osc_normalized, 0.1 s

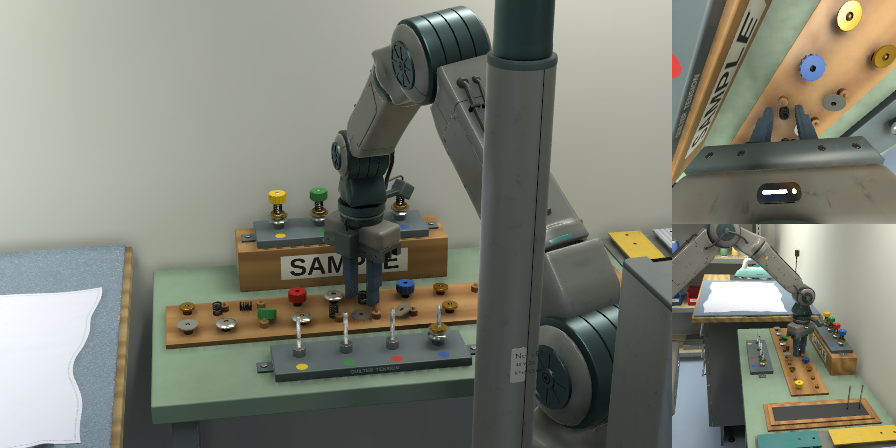R 614 103 24, 0 0 -100, -82 -58 0, 31. Base. Camera -845 465 791, 90 -20 -40, -22 -97 -2

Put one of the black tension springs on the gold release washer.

[0.001, 0.002, -0.001, 0.006, -0.002, 0.000, 1.00, 0.000, 0.000, 0.000]
